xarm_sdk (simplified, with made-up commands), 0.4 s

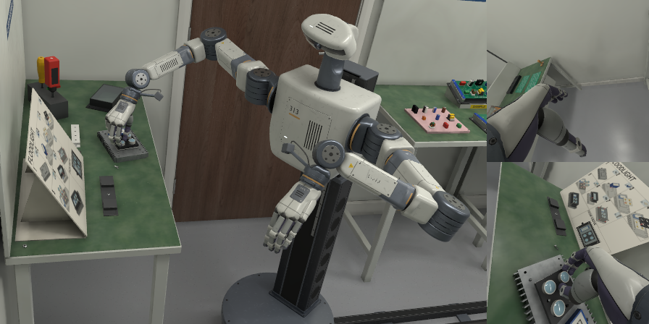R 335 -586 51, 0 -1 -100, 97 25 0, 24, tips 15 29 123, 24 68 125, 6 67 125, -10 40 64, -21 39 58. L 524 218 245, 0 0 -100, -100 0 0, 96, tips 15 12 123, 21 -106 124, 4 -106 125, -13 -107 122, -28 -104 102. Base. Camera 1523 749 1130, -70 -48 -53, -63 76 14
right.set_servo_cartesian([335.1, -585.5, 51.1, 180.0, 0.3, 104.6])
right.set_gripper_position(211)
right.move_thumb(15.3, 28.9, 123.3)
right.move_index(23.5, 68.0, 125.0)
right.move_middle(6.3, 67.5, 124.7)
right.move_ring(-9.9, 40.3, 63.9)
right.move_little(-21.3, 39.4, 57.8)
left.set_servo_cartesian([523.9, 217.8, 245.5, 180.0, 0.0, -90.0])
left.set_gripper_position(850)
left.move_thumb(15.0, 12.0, 123.1)
left.move_index(21.1, -105.7, 124.2)
left.move_middle(4.0, -106.2, 125.3)
left.move_ring(-12.6, -106.9, 121.5)
left.move_little(-28.1, -104.4, 102.2)
base.move(0.0, 0.0, 0.0)

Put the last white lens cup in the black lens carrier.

right.set_servo_cartesian([335.3, -585.7, 67.8, 180.0, 0.3, 104.6])
right.set_gripper_position(282)
right.move_thumb(14.8, 22.8, 124.6)
right.move_index(23.6, 70.0, 125.7)
right.move_middle(6.3, 69.8, 125.2)
right.move_ring(-9.9, 40.3, 66.4)
right.move_little(-21.2, 39.3, 59.0)
left.set_servo_cartesian([523.9, 217.4, 245.6, 180.0, 0.0, -90.0])
base.move(0.1, -0.1, 0.0)
